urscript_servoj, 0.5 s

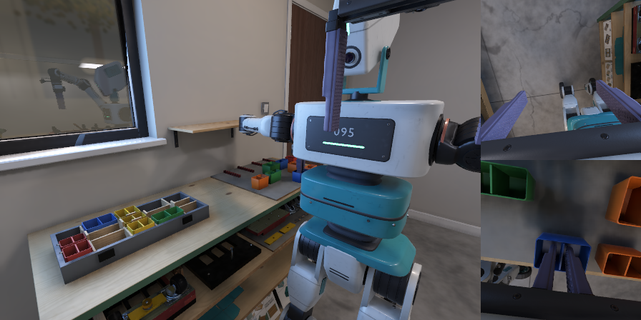R joints 98 110 87 102 -87 -86 -122, -336 -384 54, 0 0 -100, -100 -1 0, 17. L joints 152 22 -124 79 -36 100 -136, 414 150 413, 0 0 -100, 0 -100 0, 128. Torso joints 384. Base. Camera 710 204 443, -68 -68 -26, -71 71 -2
servoj([1.7082, 1.9135, 1.5160, 1.7857, -1.5128, -1.5068, -2.1371]) # right
rq_move(222) # right
servoj([2.6611, 0.3919, -2.1631, 1.3815, -0.6207, 1.7486, -2.3762]) # left
rq_move(0) # left
set_torso([0.384])
set_base([0.000, 0.000, 0.0000])

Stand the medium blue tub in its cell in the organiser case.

rq_move(255) # right
